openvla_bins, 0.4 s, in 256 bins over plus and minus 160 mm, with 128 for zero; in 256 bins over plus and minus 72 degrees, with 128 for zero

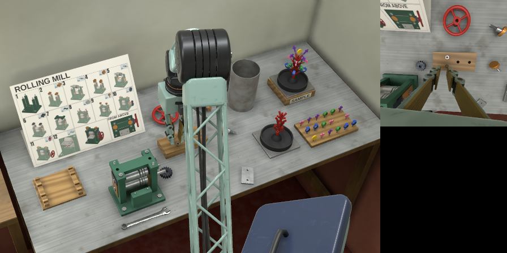R -49 35 2014, -5 68 73, 93 -23 28, 22. Base. Camera 1611, 4 -67 -74

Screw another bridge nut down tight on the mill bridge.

133 129 139 128 123 122 32 128 128 128
